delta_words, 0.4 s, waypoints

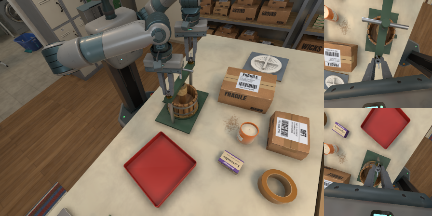R -43 478 455, 0 100 -1, -97 0 26, 20. L 70 478 662, 0 100 1, -98 0 19, 20. Base. Camera 731, -11 78 61, 99 14 0

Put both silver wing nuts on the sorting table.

R left 1 up 3 near 1 ccw 22 close 19 L left 1 up 3 near 1 ccw 21 close 20 B500500500
